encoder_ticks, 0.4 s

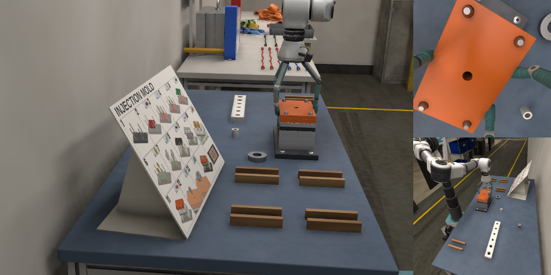R joints 78 44 -98 120 73 -80 84, 484 -128 112, 1 0 -100, 100 -10 1, 95, tips 0 -75 198, 32 30 200, -29 31 199. Torso joints 473. Base. Camera 702 1343 532, 1 -94 -33, -100 -2 1
2936,2546,928,3415,2880,1135,3005,95,0,-75,198,32,30,200,-29,31,199,473,0,0,2048

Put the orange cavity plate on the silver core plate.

2936,2546,929,3414,2884,1134,3003,104,0,-80,198,38,33,200,-35,34,199,473,0,0,2048
